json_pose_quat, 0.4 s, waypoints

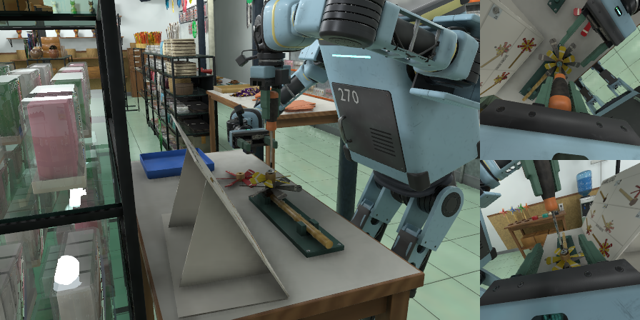R 379 -60 151, 2 100 0, 100 -2 1, 70. L 378 -1 251, 1 1 -100, -88 -48 -2, 29. Base. Camera 800 932 432, -32 -90 -29, -94 34 -2
{"right": {"position": [0.379, -0.060, 0.151], "rotation": [0.494, -0.504, -0.495, -0.507], "gripper": 0.070}, "left": {"position": [0.378, -0.001, 0.251], "rotation": [0.008, -0.860, 0.511, -0.004], "gripper": 0.029}, "base": [0.000, 0.000, 0.000]}

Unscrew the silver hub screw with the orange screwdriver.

{"right": {"position": [0.379, -0.060, 0.150], "rotation": [0.493, -0.504, -0.496, -0.507]}, "left": {"position": [0.374, -0.001, 0.251], "rotation": [0.007, -0.546, 0.838, -0.002], "gripper": 0.000}}
